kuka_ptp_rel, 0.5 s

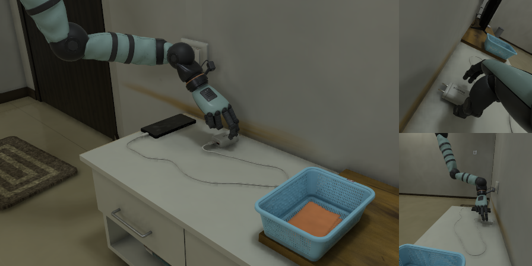R joints 18 15 70 58 -49 26, 420 -313 49, 20 -3 -98, -11 -99 0, 68, tips 15 6 124, 24 88 125, 5 88 125, -11 40 66, -27 38 60. Torso joints 9. Base. Camera -379 -1063 568, 62 66 -44, 72 -69 -2

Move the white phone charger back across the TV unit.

PTP_REL {A1 0.37, A2 0.12, A3 -4.85, A4 -4.53, A5 2.74, A6 5.67}
GRIP(67.8)
